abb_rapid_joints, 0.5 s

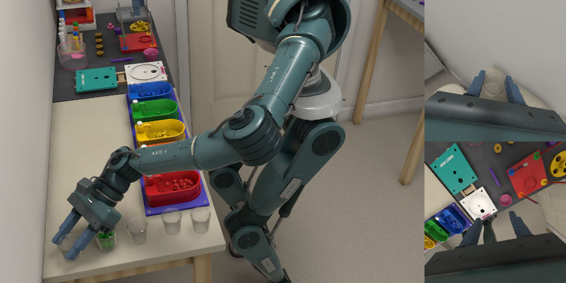R joints 107 84 -102 120 -86 94 -127, 354 -378 209, 0 0 -100, -30 -95 0, 60. L joints 69 52 -101 85 13 -57 104, 610 401 41, 71 41 -57, 50 -87 0, 44. Torso joints 409. Base. Camera 456 1056 801, -18 -76 -63, -97 23 0
T_ROB_R: MoveAbsJ [107.2,84.3,-101.6,119.9,-85.9,94.0,-127.0], vmax, fine, tool0;
T_ROB_R: g_MoveTo 59.8;
T_ROB_L: MoveAbsJ [68.7,51.7,-100.8,84.9,13.0,-56.7,103.6], vmax, fine, tool0;
T_ROB_L: g_MoveTo 43.7;
Set_torso [409.0];
Set_base [0.0,0.0,0.0];

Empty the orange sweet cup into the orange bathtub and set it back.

T_ROB_L: MoveAbsJ [68.7,51.7,-100.8,84.9,13.1,-56.7,103.5], vmax, fine, tool0;
T_ROB_L: g_MoveTo 59.7;
Set_base [0.1,-0.1,0.0];
